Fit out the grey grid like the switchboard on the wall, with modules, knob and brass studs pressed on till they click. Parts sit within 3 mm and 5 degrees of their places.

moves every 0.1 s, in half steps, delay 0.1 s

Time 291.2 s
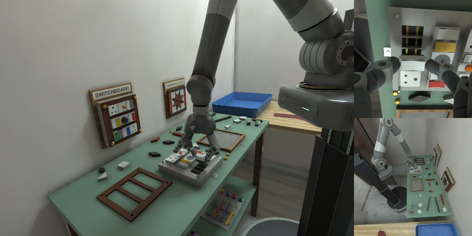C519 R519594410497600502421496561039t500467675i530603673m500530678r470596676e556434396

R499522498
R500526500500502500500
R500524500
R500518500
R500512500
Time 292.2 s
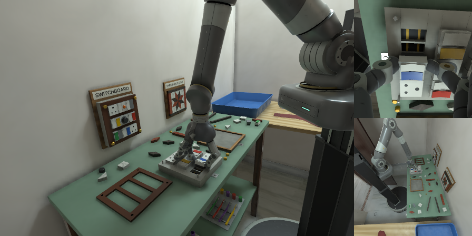C519 R519601410498600502421497562039t500467676i530603673m500530677r470596676e550439397

R500496500
R500488500
R500478500
R500470500
R500474500
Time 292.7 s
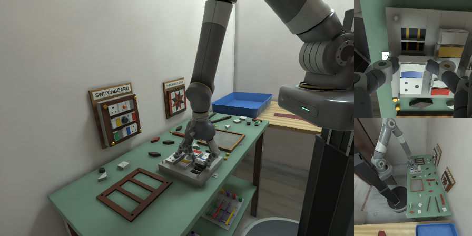C519 R518598410498600502421497562039t500467676i530603673m500530677r470596676e554436396

R500482500
R500492500
hold
hold
R500500500503500496500
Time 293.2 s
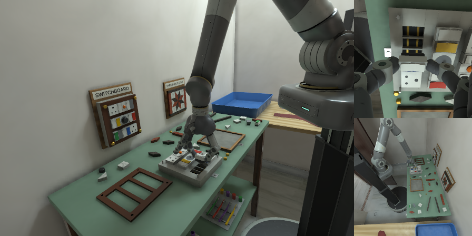C519 R519595410498600502421497562039t500467676i530603673m500530677r470596676e556434395

R499500498508500494500
R498502496514498488500
R498502496519500484500
R496502495522500482500
R496502497522498482500
